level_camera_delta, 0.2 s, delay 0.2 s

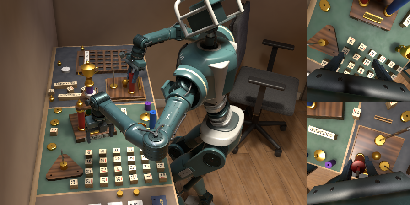R -72 1091 1643, -20 97 -16, -61 0 79, 35. L -181 1067 1167, -6 99 13, 90 0 43, 86. Base. Camera 1202, 2 60 80, 100 -4 0

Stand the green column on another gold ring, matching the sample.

R500494500500500500509 L500500500 B500500500
